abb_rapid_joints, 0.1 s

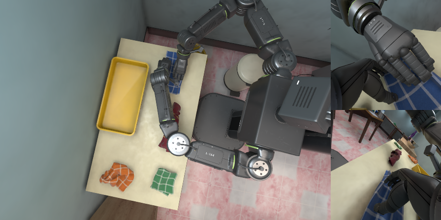R joints 87 57 -97 109 114 -55 -52, 444 -143 31, 0 1 -100, -5 100 1, 56, tips 13 5 104, 18 73 105, 3 73 105, -10 74 102, -23 76 91. L joints 86 6 -95 70 106 -49 -29, 523 -138 31, 0 -1 -100, -6 100 -1, 56, tips 13 -5 105, 18 -74 106, 3 -73 105, -11 -74 102, -23 -76 91. Torso joints 586. Base. Camera 452 147 995, 2 -7 -100, -96 -27 0
T_ROB_R: MoveAbsJ [87.1,56.8,-97.0,109.1,114.2,-54.8,-51.6], vmax, fine, tool0;
T_ROB_R: g_MoveTo 55.7;
T_ROB_R: Set_thumb [12.8,4.8,104.2];
T_ROB_R: Set_index [17.8,73.2,105.0];
T_ROB_R: Set_middle [3.0,73.0,104.8];
T_ROB_R: Set_ring [-10.5,73.8,102.4];
T_ROB_R: Set_little [-23.4,75.9,91.4];
T_ROB_L: MoveAbsJ [86.0,5.8,-95.1,70.2,105.7,-49.2,-29.5], vmax, fine, tool0;
T_ROB_L: g_MoveTo 55.8;
T_ROB_L: Set_thumb [13.0,-5.2,104.8];
T_ROB_L: Set_index [17.5,-73.6,105.7];
T_ROB_L: Set_middle [3.2,-73.5,105.1];
T_ROB_L: Set_ring [-10.9,-73.7,101.9];
T_ROB_L: Set_little [-23.2,-75.8,91.5];
Set_torso [586.5];
Set_base [0.0,0.0,0.0];

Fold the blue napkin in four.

T_ROB_R: MoveAbsJ [85.1,56.5,-97.6,108.5,113.1,-53.2,-52.7], vmax, fine, tool0;
T_ROB_R: Set_thumb [12.9,4.9,104.2];
T_ROB_R: Set_index [17.8,73.4,105.0];
T_ROB_R: Set_middle [3.1,73.2,104.8];
T_ROB_R: Set_ring [-10.4,74.6,102.4];
T_ROB_R: Set_little [-23.5,76.2,92.0];
T_ROB_L: MoveAbsJ [84.2,5.4,-95.5,69.4,104.7,-48.1,-30.3], vmax, fine, tool0;
T_ROB_L: Set_index [17.5,-73.8,105.7];
T_ROB_L: Set_middle [3.2,-73.7,105.1];
T_ROB_L: Set_little [-23.1,-75.8,91.5];
Set_base [-0.3,0.0,0.0];
